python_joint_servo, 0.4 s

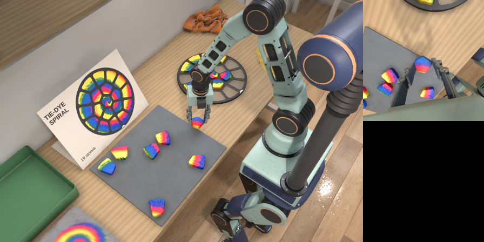R joints -2 24 3 132 -1 24 51, 377 31 80, 0 1 -100, -71 -71 -1, 53. Torso joints 375. Base. Camera -95 760 1224, 36 -47 -80, -79 -61 0
arm.servo_j([-0.034, 0.413, 0.050, 2.312, -0.021, 0.417, 0.886])
arm.gripper.move(0.053)
torso.move(0.375)
base.move(0.000, 0.000, 0.000)

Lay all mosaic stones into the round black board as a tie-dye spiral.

arm.servo_j([0.194, 0.469, 0.039, 2.195, -0.046, 0.476, 0.758])
arm.gripper.move(0.050)
